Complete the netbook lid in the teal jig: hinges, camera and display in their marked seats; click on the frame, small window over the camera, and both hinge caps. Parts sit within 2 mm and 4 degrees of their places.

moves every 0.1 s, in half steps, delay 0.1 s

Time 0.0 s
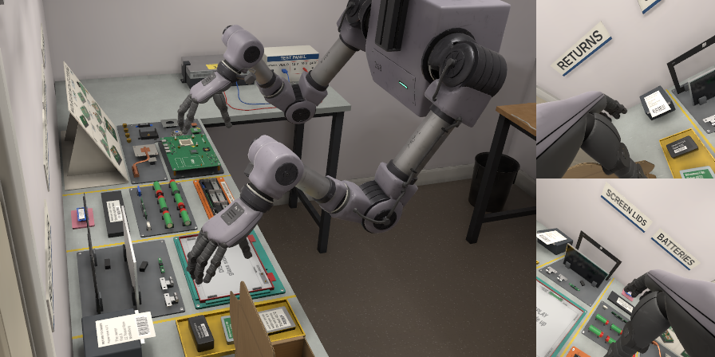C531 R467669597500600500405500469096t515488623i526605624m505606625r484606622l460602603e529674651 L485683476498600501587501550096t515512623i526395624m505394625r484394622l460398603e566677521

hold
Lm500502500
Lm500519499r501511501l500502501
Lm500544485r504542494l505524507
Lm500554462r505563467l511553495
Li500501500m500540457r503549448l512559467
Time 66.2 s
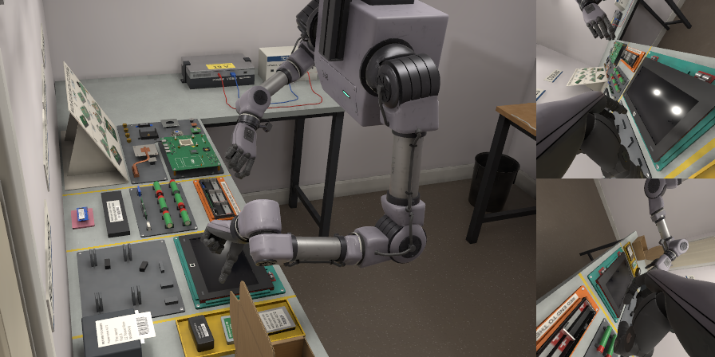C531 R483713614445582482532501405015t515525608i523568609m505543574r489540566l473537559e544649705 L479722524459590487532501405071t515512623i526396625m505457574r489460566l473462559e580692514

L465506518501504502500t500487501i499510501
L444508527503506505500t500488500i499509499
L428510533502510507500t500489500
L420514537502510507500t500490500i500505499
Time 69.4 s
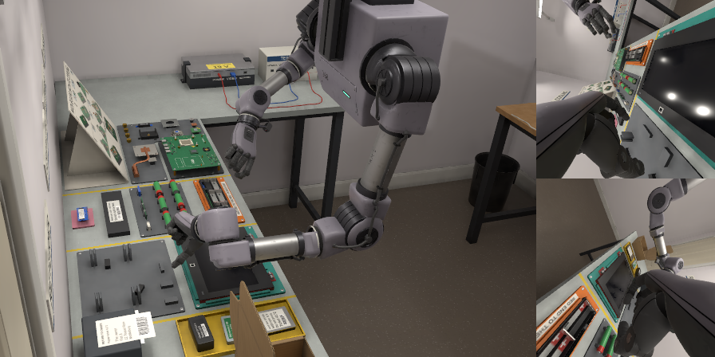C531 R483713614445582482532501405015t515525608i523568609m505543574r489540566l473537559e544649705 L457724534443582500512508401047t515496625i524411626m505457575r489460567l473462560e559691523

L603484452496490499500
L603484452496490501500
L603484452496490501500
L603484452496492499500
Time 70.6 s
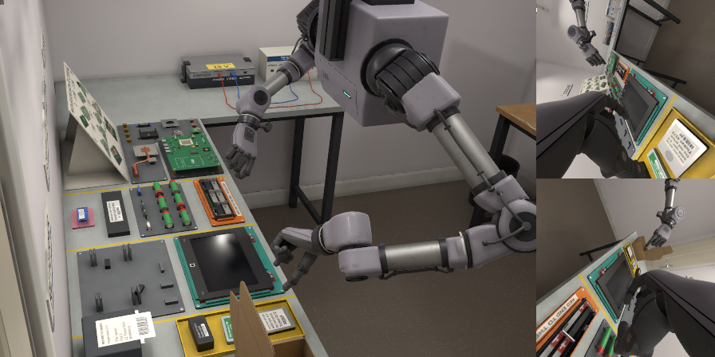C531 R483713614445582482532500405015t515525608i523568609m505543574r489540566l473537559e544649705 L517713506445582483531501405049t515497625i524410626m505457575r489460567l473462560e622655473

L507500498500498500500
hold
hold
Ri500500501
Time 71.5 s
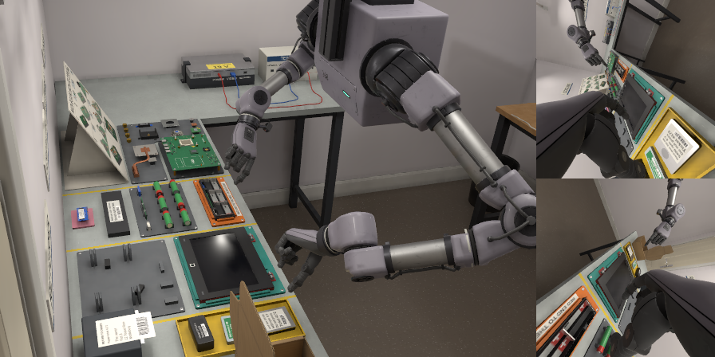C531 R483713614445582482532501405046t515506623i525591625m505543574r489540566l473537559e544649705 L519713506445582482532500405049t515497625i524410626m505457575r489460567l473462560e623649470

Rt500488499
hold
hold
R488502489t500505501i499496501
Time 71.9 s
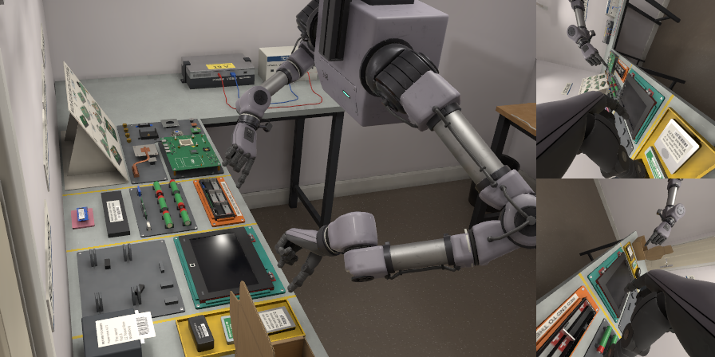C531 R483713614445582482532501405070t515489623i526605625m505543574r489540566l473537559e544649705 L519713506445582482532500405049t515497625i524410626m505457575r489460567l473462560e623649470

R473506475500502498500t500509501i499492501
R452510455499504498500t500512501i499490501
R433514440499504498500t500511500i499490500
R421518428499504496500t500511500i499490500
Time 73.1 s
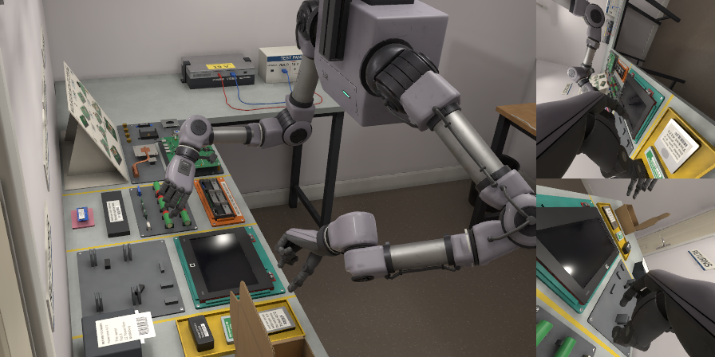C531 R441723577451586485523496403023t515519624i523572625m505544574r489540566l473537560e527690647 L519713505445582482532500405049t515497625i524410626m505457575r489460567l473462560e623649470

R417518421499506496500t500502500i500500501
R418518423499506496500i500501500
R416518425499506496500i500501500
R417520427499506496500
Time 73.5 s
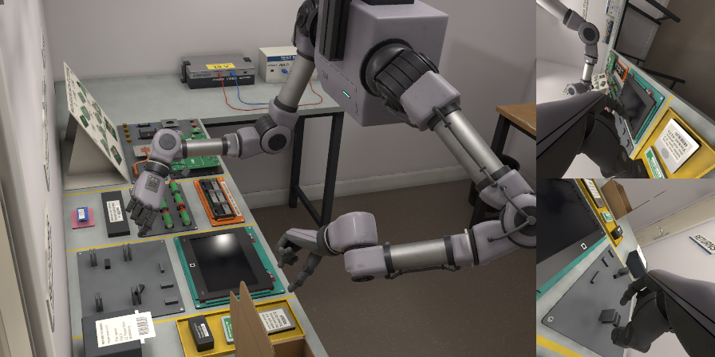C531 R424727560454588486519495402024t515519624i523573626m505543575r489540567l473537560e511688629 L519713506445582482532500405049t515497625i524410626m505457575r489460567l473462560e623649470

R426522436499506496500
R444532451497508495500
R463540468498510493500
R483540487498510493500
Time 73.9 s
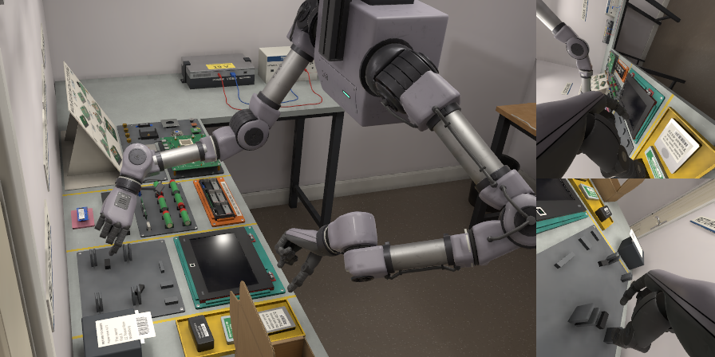C531 R410732548457589487514493401024t515519624i523573626m505543575r489540567l473537560e494680616 L519713505445581482532500405049t515497625i524410626m505457575r489460567l473462560e623649470

R494530500499508496500
R499518504
hold
hold
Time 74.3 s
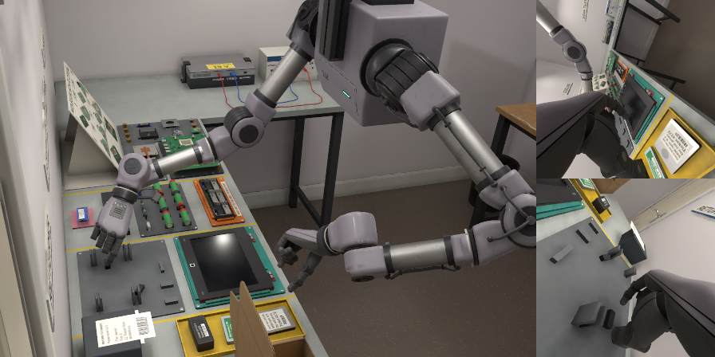C531 R409737547459591488510492401024t515519624i523573626m505543575r489540567l473537560e491677613 L519713506445582482532500405049t515497625i524410626m505457575r489460567l473462560e623649470

hold
hold
hold
R500500502
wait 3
R498508500
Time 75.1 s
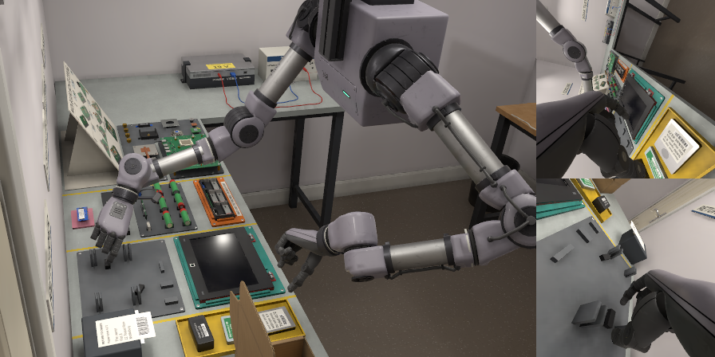C531 R409737547459590488510492401024t515519624i523573626m505543575r489540567l473537560e491677614 L519713506445582482532500405049t515497625i524410626m505457575r489460567l473462560e623649470

R498516500498502500500
R500522500
R502526500
R500522500
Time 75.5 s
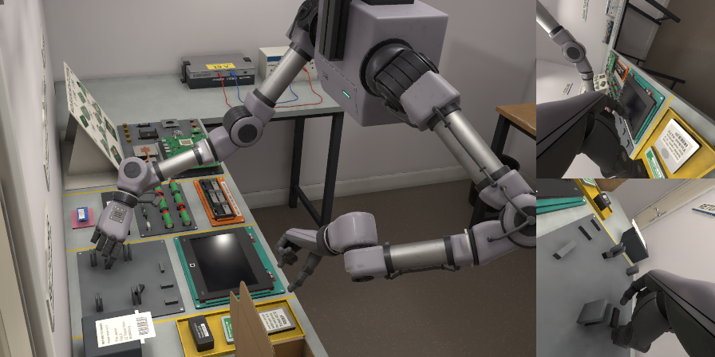C531 R409741547459590488509491401024t515519624i523573626m505543575r489540567l473537560e490676613 L519713506445582482532500405049t515497625i524410626m505457575r489460567l473462560e623649470

R500514500
hold
R500504500
hold
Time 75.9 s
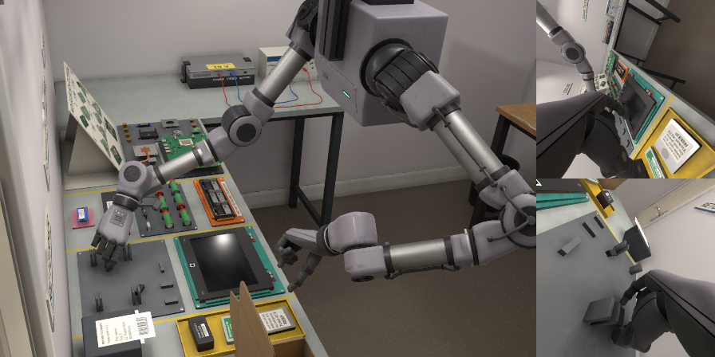C531 R409743547459590488509491401023t515520624i523573626m505543575r489540567l473537560e489676613 L519713506445582482532500405049t515497625i524410626m505457575r489460567l473462560e623649470

Rt501503500i500497500
Rt500504500i499495500
hold
Rt501504500i500495500
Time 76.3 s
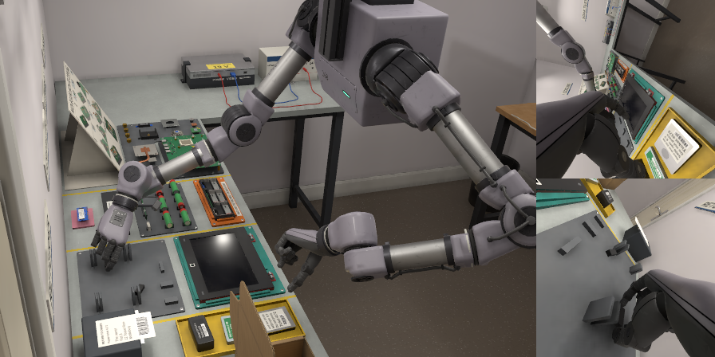C531 R409743547459590488509491401020t514522624i522570626m505543575r489540567l473537560e489675613 L519713506445582482532500405049t515497625i524410626m505457575r489460567l473462560e623649470

Rt501504500i499495500
R502502500t501504500i499495500
Rt501504500i499495500
Rt502502500i500498499r500500499l500500499
Rt502506499i500494498m500500498r500500498l500500498
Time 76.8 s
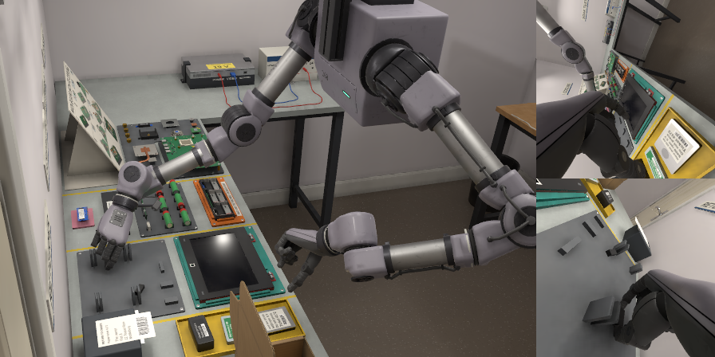C531 R409743547459590488509491401015t514524624i522565626m505543575r489540567l473537560e489675613 L519713506445582482532500405049t515497625i524410626m505457575r489460567l473462560e623649470

Rt502507499i500493498m500500497r500500497l500500497
Rt502508498m500500497r500500497
Ri500493498m500500497r500500497l500500497
Rm500500497r500500497
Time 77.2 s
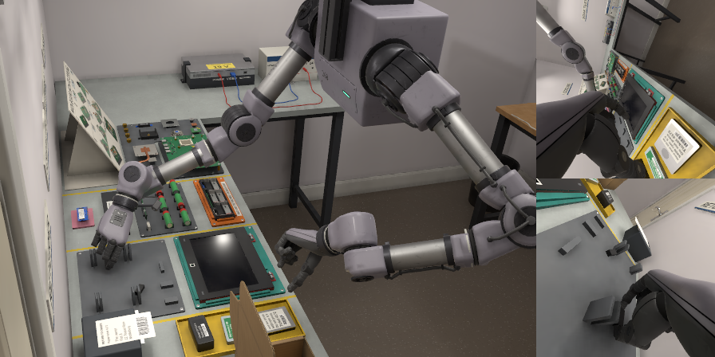C531 R409743547459590488509491401014t514525624i522564626m505544572r489540564l473537557e489675613 L519713506445582482532500405049t515497625i524410626m505457575r489460567l473462560e623649470

Rm500500497r500500497l500500498
Rm500500497r500500497l500501498
R502498500
R502492500m500500497r500501498l500501498
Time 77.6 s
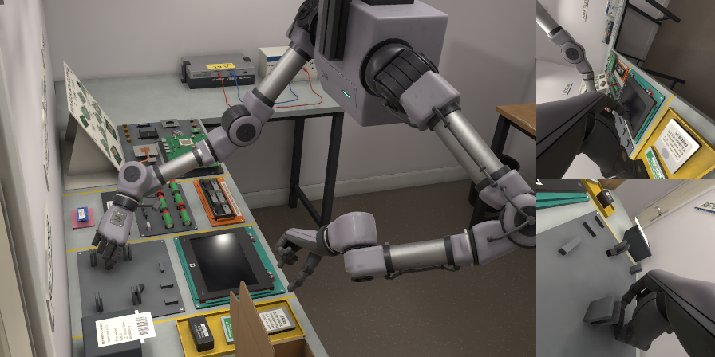C531 R409743547459590488509491401014t514525624i522564625m505544568r489540559l473538554e489675613 L519713506445582482532500405049t515497625i524410626m505457575r489460567l473462560e623649470

R500480500t501506499
R498466500t501504500i500496499r500502500l500501500
R502458500m500500501r500501501
R509458504m500500502r500500502l500500501
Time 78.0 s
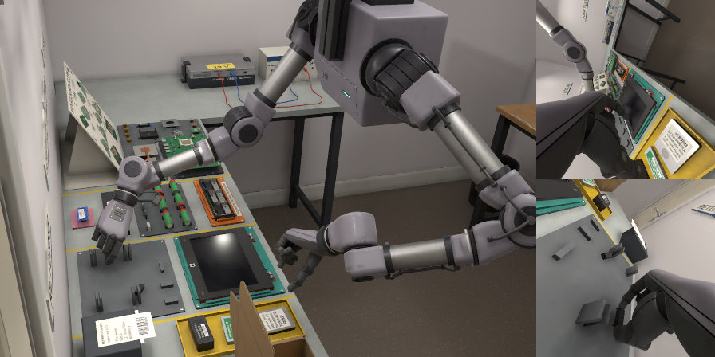C531 R409738547459590488509491401014t514524624i522564625m505544565r488542558l473539553e490677613 L519713506445582482532500405049t515497625i524410626m505457575r489460567l473462560e623649470

R528464511t501505499
R553478520
R579492530
R598500537
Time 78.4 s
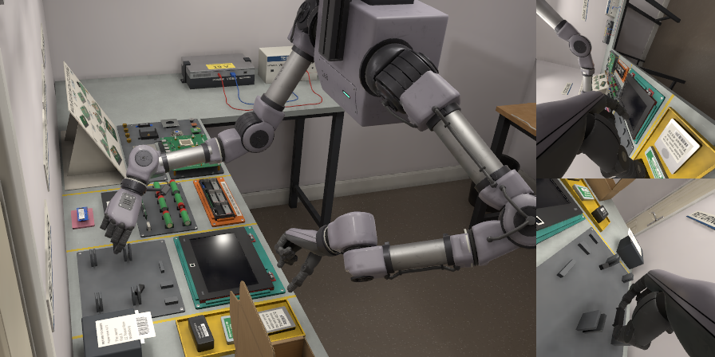C531 R416732550459590488509491401014t514524624i522564625m505544567r488541560l473539554e498682617 L519713505445582482532500405049t515497625i524410626m505457575r489460567l473462560e623649469

R607502542500498500500t501505499i500495499l500500501
R609504542t501506499i500494499
R609504542500498498500t500507499i499493498m500500499r500500499l500500499
R609504542500498498500t500508499i499492498
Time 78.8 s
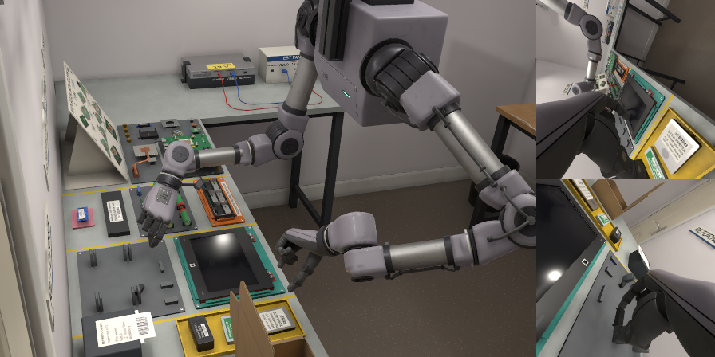C531 R438732558459590488509491401014t514525624i522564626m505544567r488541560l473539554e519690625 L519713506445582482532500405049t515497625i524410626m505457575r489460567l473462560e623649469

R607504542m500501498r500501498
R607506542500498500500t502508498l500501499
R609504542
R607504542
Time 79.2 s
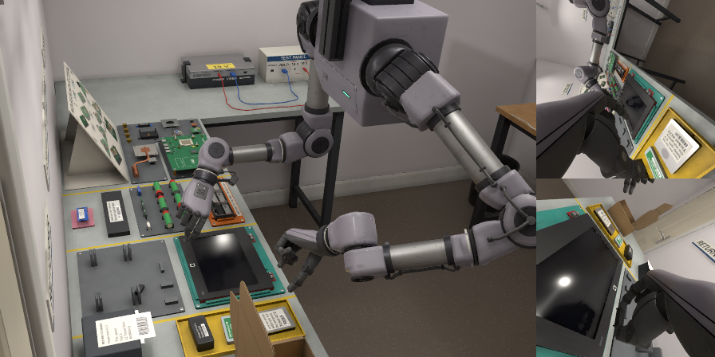C531 R461733567459590488511491401014t513525624i522564626m505545565r488542558l472539553e541692633 L519713505445582482532500405049t515497625i524410626m505457575r489460567l473462560e623649469

R607504542500498498500
R609504542
R605504541500498500500t502507499
R602506538498498500500
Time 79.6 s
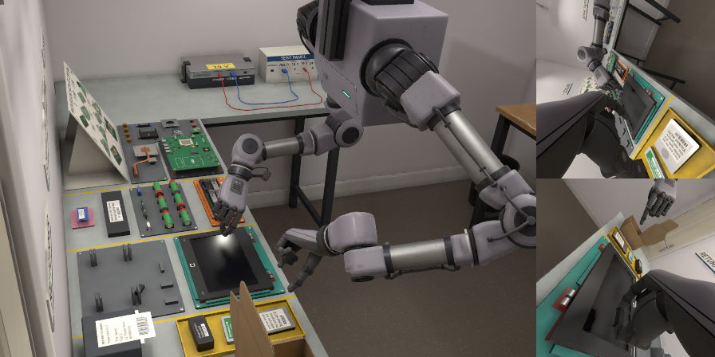C531 R483733576459590488511491401014t513525624i522564626m505545565r488542558l472540552e563688642 L519713506445582482532500405049t515497625i524410626m505457575r489460567l473462560e623649470

R586512534
R560520524500498500500t501505499i500495498m500500501r500500501l500499501
R534524513m500499502r500499501
R513522505500498500500i500495499r500499502l500499502
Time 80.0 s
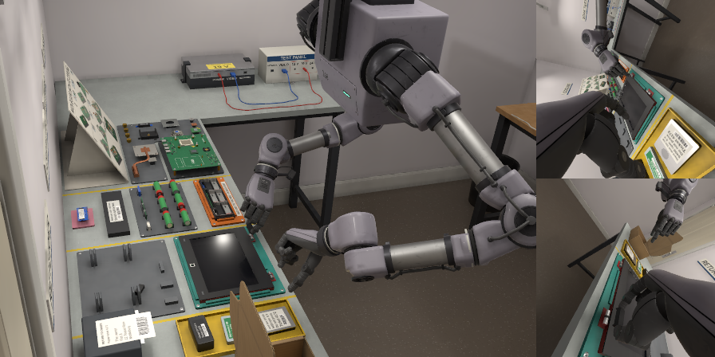C531 R499736582459590487513491401014t514525624i522564626m505545566r488542558l472539553e580679649 L519713506445582482532500405049t515497625i524410626m505457575r489460567l473462560e623649470

R502516500
hold
hold
R500500500
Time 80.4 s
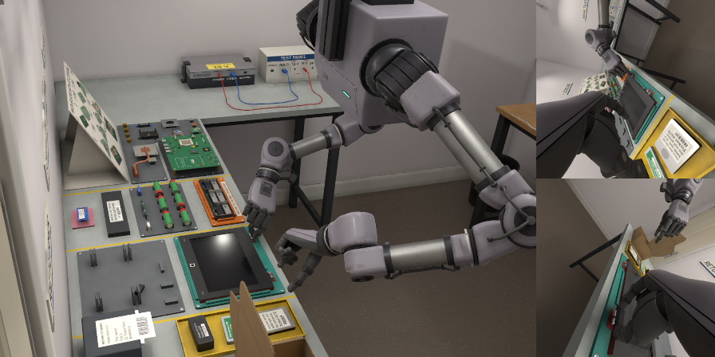C531 R500739582459590486513491401014t514525624i522564626m505544567r488541560l473539554e581679649 L519713506445582482532500405049t515497625i524410626m505457575r489460567l473462560e623649470

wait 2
R498500500
R497502497
R497504497498500500500
R499508498
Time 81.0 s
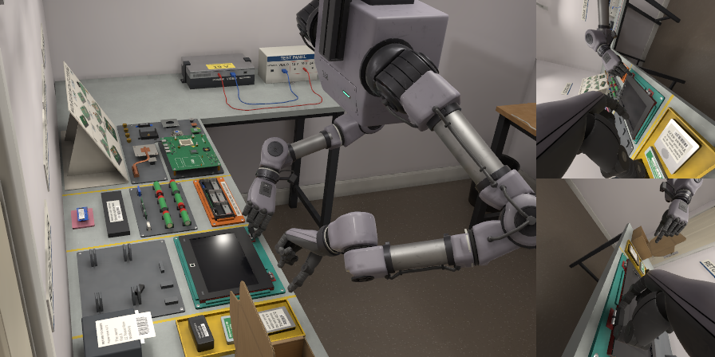C531 R500739582459590486513491401014t514525624i522564626m505544567r488541560l473539555e580679648 L519713506445582482532500405049t515497625i524410626m505457575r489460567l473462560e623649470

R499510498
R500512500
R500510500
hold
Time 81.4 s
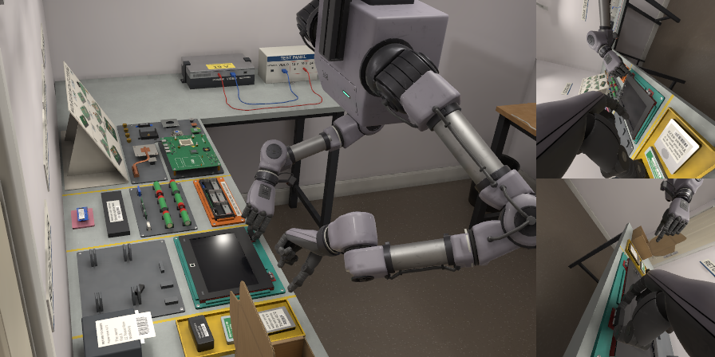C531 R499741581460590485513490401014t514525624i522564626m505544567r488541560l473539555e580679648 L519713506445582482532500405049t515497625i524410626m505457575r489460567l473462560e623649470

hold
hold
Rt500502500i500497499
Rt500501500i500499500
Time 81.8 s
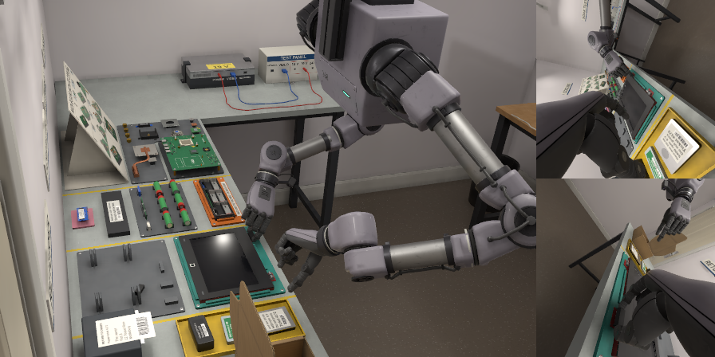C531 R499741581460590485513490401014t514525624i522564626m505544567r488541560l473539555e580679648 L519713506445582482532500405049t515497625i524410626m505457575r489460567l473462560e623649470

Rt500499500i500501500
Ri500501500
Rt500499500i500501500
Rt500499500i500501500
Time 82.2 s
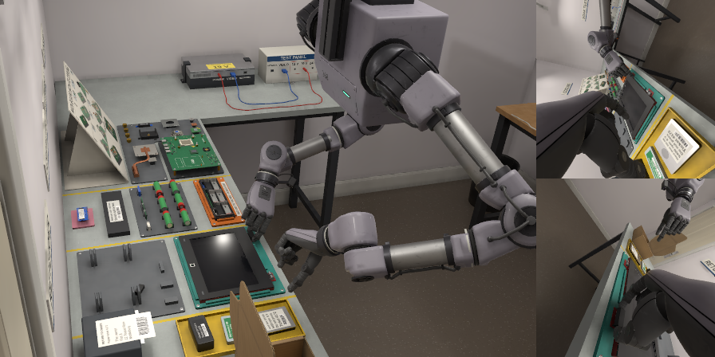C531 R499741581460590485513490401016t513523624i522566626m505544567r488541560l473539555e580679648 L519713506445582482532500405049t515497625i524410626m505457575r489460567l473462560e623649470

Rt500495500i500505500
Rt501496500i501506500m500500504r500499503l500499502
Rt501498500m500500505r500499504l500499504
Rt501501500m500500505r500499504
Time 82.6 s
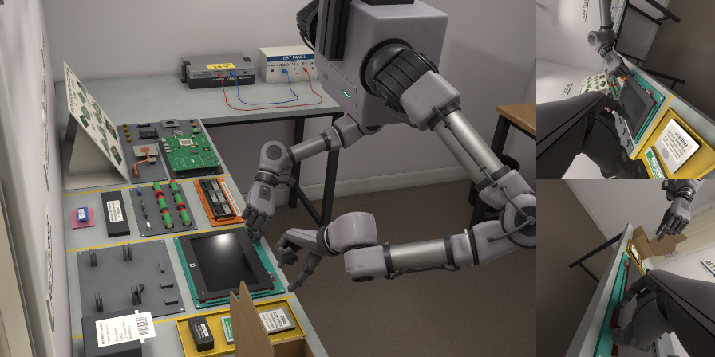C531 R499741581460590485513490401023t514519624i523571626m505543569r489541562l473538556e580679648 L519713506445582482532500405049t515497625i524410626m505457575r489460567l473462560e623649470

Rt501502500m500500503r500500503l500500503
Ri500500499m500500502r500500502
hold
R500496500m500500501r500500501
R500490498500500498500
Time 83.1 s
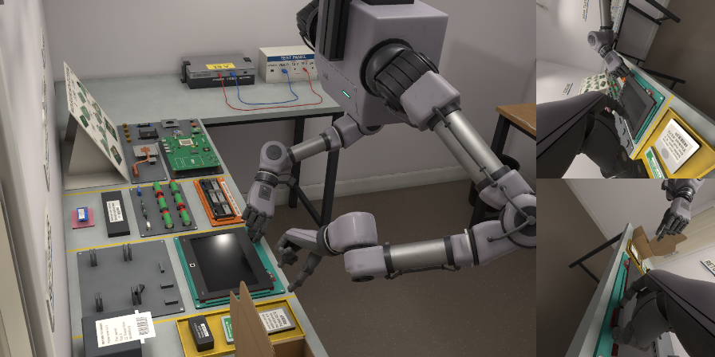C531 R499741581460590485513490401021t515521624i523572625m505543574r489540566l473538559e580679648 L519713506445582482532500405049t515497625i524410626m505457575r489460567l473462560e623649470

R501484496503496497500
R501482490505492495500
R504486484511486490500
R505490481514480487500
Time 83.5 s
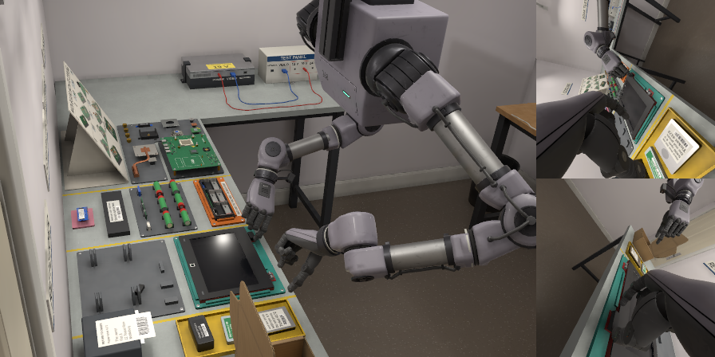C531 R500738580463592486517492402021t515521624i523572625m505543574r489540566l473538559e579680647 L519713506445582482532500405049t515497625i524410626m505457575r489460567l473462560e623649470

R505494481514478485500
R504496484512482486500
R503498488509486488500
R502500492506492493500
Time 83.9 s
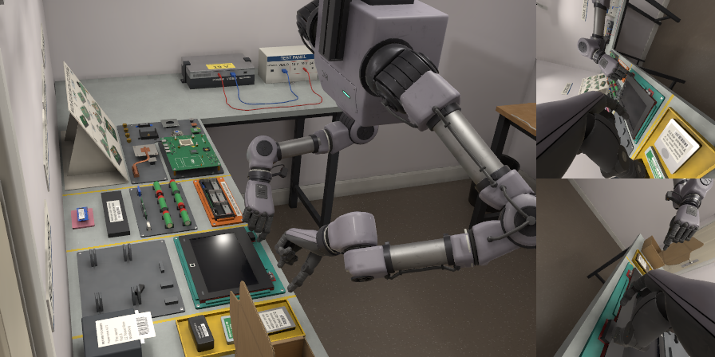C531 R501737577473596491530499405021t515521624i523572625m505543574r489540566l473538559e574684641 L519713505445582482532500405049t515497625i524410626m505457575r489460567l473462560e623649470

hold
hold
hold
hold
R500504500
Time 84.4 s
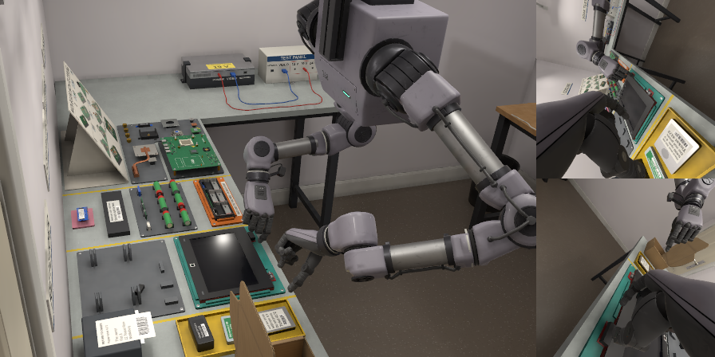C531 R502737576475597492532500405021t515521624i523572625m505543574r489540566l473538559e572685639 L519713506445582482532500405049t515497625i524410626m505457575r489460567l473462560e623649470

R500508500
R500514500
R500518500
R502520500
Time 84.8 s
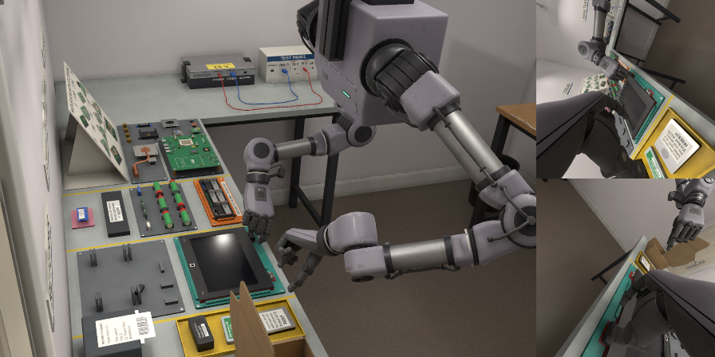C531 R502739576475597492532500405021t515521624i523572625m505543574r489540566l473538559e572685639 L519713506445582482532500405049t515497625i524410626m505457575r489460567l473462560e623649470

R502524500
R500528500 L500500498
R500528500t502500501
R500528498
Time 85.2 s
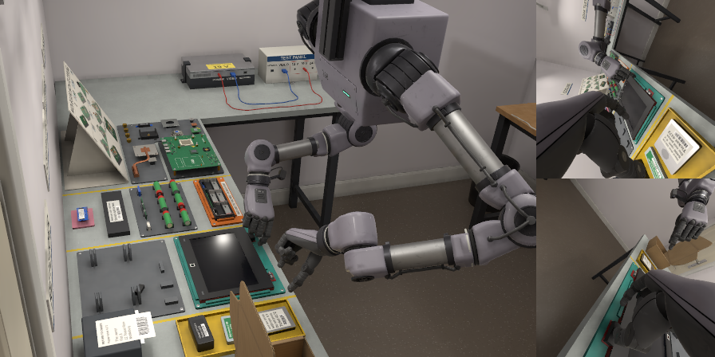C531 R502740576474596493531501405021t513522623i523572625m505543574r489540566l473538559e572685638 L519713506445582482532500405049t515497625i524410626m505457575r489460567l473462560e623649470

Rt503499502
hold
Rt504499502
hold
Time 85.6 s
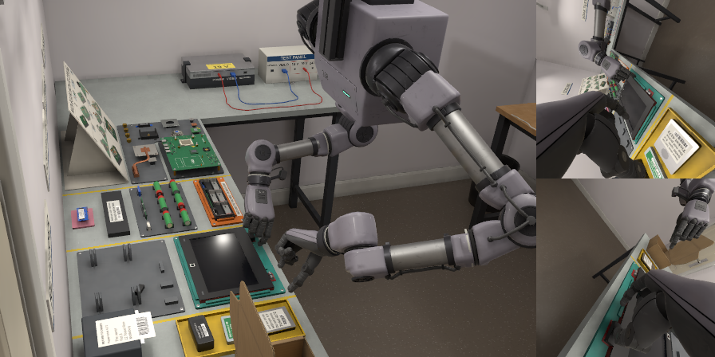C531 R502740576474596494531503405021t513522624i523572625m505543574r489540566l473538559e573685637 L519713506445582482532500405049t515497625i524410626m505457575r489460567l473462560e623649470

R498522500t505499502
R498514500
R498498500
R498484500t504498501
R484468500
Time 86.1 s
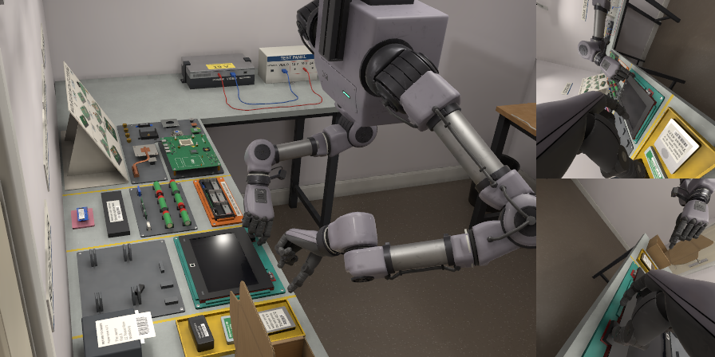C531 R501740576474596494531502405020t515522625i523572625m505543574r489540566l473538559e572685638 L519713505445582482532500405049t515497625i524410626m505457575r489460567l473462560e623649469

R463458501495500503500t499500499
R434460500496500507500t497500499
R414464499495500511500
R397464499495500513500t498500500
